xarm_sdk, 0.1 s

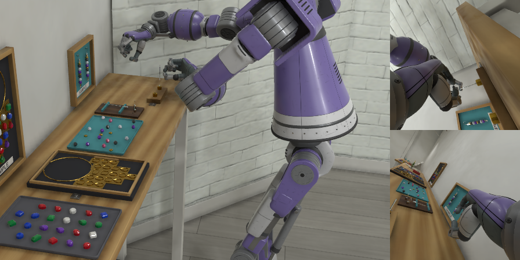R 619 -117 113, 17 53 -83, 26 78 56, 10, tips 17 29 106, 17 65 107, 6 43 75, -10 41 66. L 484 -132 86, 93 37 -6, -37 91 -19, 6, tips 18 -32 106, 18 -62 108, 7 -43 73, -10 -40 65. Base. Camera -265 1495 729, 32 -84 -44, -93 -37 4
right.set_servo_cartesian([618.7, -117.0, 112.9, 145.9, -0.3, 161.7])
right.set_gripper_position(91)
right.move_thumb(17.1, 29.1, 106.3)
right.move_index(17.5, 65.4, 107.3)
right.move_middle(6.1, 43.4, 74.5)
right.move_ring(-10.0, 40.6, 65.9)
left.set_servo_cartesian([484.1, -132.5, 86.2, -107.8, 78.4, -85.9])
left.set_gripper_position(50)
left.move_thumb(17.9, -32.1, 106.2)
left.move_index(18.2, -62.0, 107.9)
left.move_middle(6.6, -43.4, 73.4)
left.move_ring(-9.7, -40.4, 65.5)
base.move(0.0, 0.0, 0.0)

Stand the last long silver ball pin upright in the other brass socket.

right.set_servo_cartesian([618.6, -117.0, 113.0, 145.9, -0.3, 161.7])
right.set_gripper_position(93)
right.move_thumb(17.2, 29.0, 106.3)
right.move_index(17.2, 65.4, 107.2)
right.move_middle(6.0, 43.4, 74.6)
right.move_ring(-9.8, 40.4, 66.6)
left.set_servo_cartesian([459.1, -142.9, 101.3, -107.6, 78.4, -85.6])
left.move_thumb(17.9, -31.3, 106.3)
left.move_index(18.3, -61.9, 107.9)
left.move_middle(6.6, -43.5, 74.2)
left.move_ring(-9.7, -40.4, 65.7)
